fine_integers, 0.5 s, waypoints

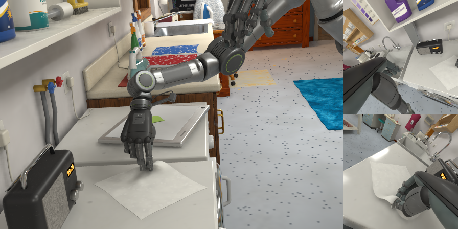R 765 -398 31, 0 1 -100, 73 68 1, 1, tips 19 48 146, 27 67 148, 7 66 148, -12 51 67, -26 49 61. L 708 -49 422, 0 0 -100, -100 0 0, 114, tips 18 13 147, 25 -124 148, 5 -124 149, -15 -125 145, -33 -123 122. Camera 1425 542 563, -60 -74 -32, -75 65 -8
76485,-39846,3118,12569,28770,112,96,1867,4761,14585,2725,6683,14794,712,6592,14763,-1230,5139,6688,-2589,4936,6072,70781,-4914,42198,22207,-22199,-54,11420,1789,1258,14702,2510,-12407,14843,477,-12448,14911,-1495,-12532,14464,-3344,-12295,12239

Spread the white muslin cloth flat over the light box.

74410,-41617,8827,12563,28794,114,0,1887,4907,14544,2750,6604,14756,708,6563,14719,-1253,5178,6656,-2509,4875,6111,70714,-4890,42234,22215,-22204,-25,11420,1789,1258,14702,2510,-12407,14843,477,-12448,14911,-1495,-12532,14464,-3344,-12295,12239
